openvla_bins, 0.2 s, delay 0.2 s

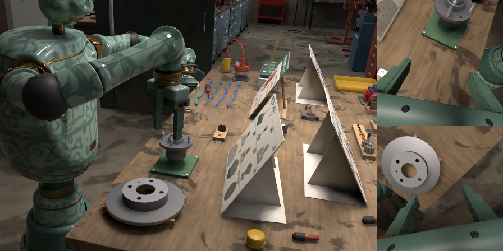R -53 10 947, -3 92 38, 66 31 -69, 70. L -19 -97 1542, -5 94 -34, -100 -5 1, 90. Base. Camera 684, 4 -92 -39

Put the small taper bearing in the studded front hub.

126 140 129 128 141 132 162 130 114 168 159 110 123 148 128 128 128
